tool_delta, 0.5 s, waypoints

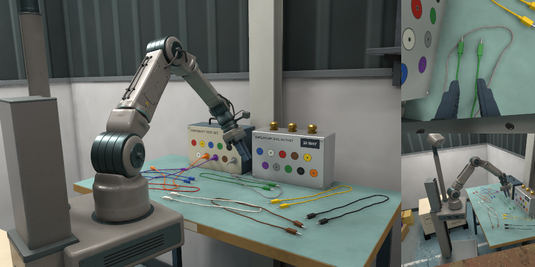R 167 338 1307, 44 87 -22, -44 0 -90, 24. Base. Camera 450, -1 18 98, 100 4 0

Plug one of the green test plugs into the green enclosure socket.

R533521555486501526500 B500500500
